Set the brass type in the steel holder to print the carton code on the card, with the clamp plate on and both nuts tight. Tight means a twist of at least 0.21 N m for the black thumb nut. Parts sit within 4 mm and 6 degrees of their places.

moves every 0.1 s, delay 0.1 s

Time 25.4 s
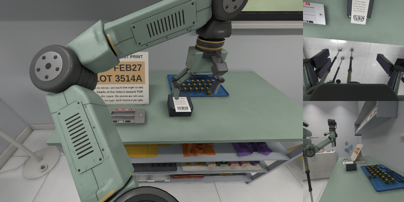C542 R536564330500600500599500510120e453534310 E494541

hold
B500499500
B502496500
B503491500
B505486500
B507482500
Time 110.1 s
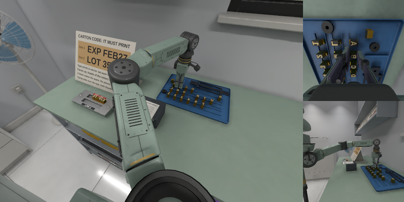C547 R542615394500600500544500590018e478559330 E521546

hold
R500500500500500500494
R500498500
R500486500
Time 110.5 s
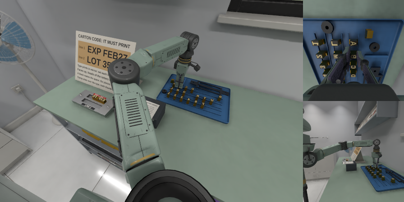C547 R542615394500600500544500590017e478559330 E521546

R500472500
R500466500
R499468499
R493472496
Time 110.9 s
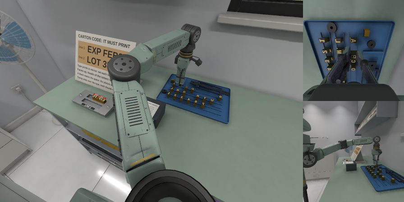C547 R542606394500600500544500590017e479555329 E521546

R484474491
R469478485
R456484478
R445490474
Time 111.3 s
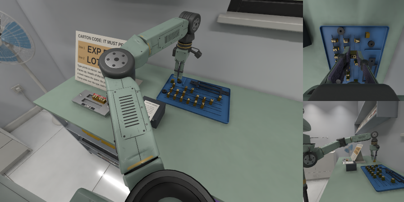C547 R536595391500600501544499590017e474549326 E521546

R439494472e448494466
R437497473e450496462
R434499474e453499460
R435500477e459502461
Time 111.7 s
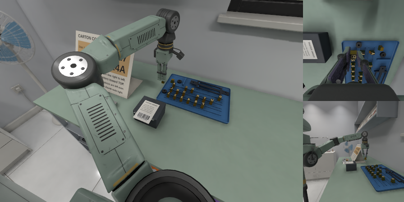C547 R511592380500600501544499590017e452546312 E521546

R433501480
R431501483
R431501486
R431502491
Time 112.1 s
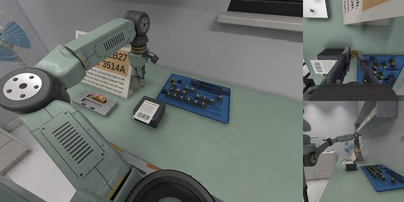C547 R484592371501600501544499590017e436548295 E521546

R429504494500501501500
R430509498
R430513500
R432516503
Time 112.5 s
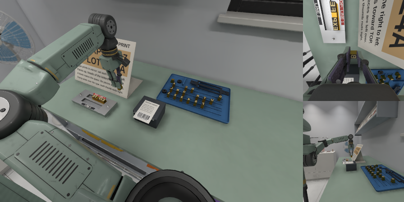C547 R455594369501600500544499590017e428552284 E521546

R431518505
R440517506
R450516505500500501500
R462514504
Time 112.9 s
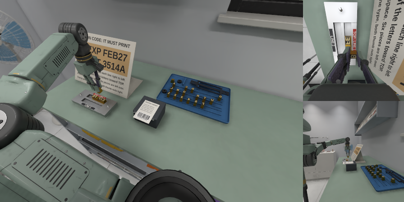C547 R428601370501600500544500590017e425557281 E521546

R476511504
R488506503
hold
hold
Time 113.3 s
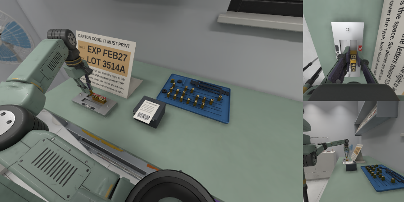C547 R416605371500600500545500590017e425560283 E521546

R500500500
hold
hold
hold
R501504500
